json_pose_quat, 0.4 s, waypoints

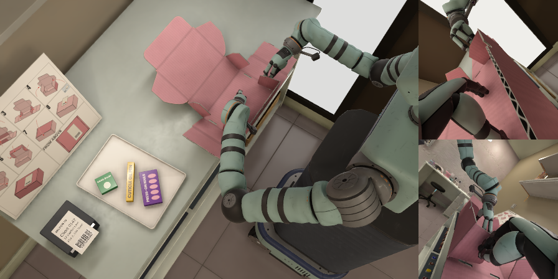R 436 -127 869, 6 51 -86, 29 81 51, 0, tips 11 33 104, 18 39 104, 3 40 105. L 472 28 832, 22 2 -98, -26 97 -4, 81, tips 13 12 103, 18 -86 105, 3 -90 105. Base. Camera 171 651 2162, 21 -33 -92, -81 -58 2
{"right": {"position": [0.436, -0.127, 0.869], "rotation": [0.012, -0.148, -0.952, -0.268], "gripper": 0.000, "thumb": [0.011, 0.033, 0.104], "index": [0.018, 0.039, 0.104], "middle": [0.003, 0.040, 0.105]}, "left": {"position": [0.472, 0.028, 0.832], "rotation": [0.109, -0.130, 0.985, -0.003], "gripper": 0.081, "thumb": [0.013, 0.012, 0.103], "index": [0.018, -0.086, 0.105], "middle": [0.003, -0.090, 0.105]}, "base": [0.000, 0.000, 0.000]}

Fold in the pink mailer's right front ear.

{"right": {"position": [0.417, -0.082, 0.860], "rotation": [0.071, -0.077, -0.978, -0.182], "thumb": [0.012, 0.036, 0.103], "index": [0.018, 0.041, 0.105]}, "left": {"position": [0.473, 0.029, 0.818], "rotation": [0.107, -0.129, 0.986, -0.003], "gripper": 0.072, "thumb": [0.019, -0.001, 0.106], "index": [0.019, -0.073, 0.108]}}
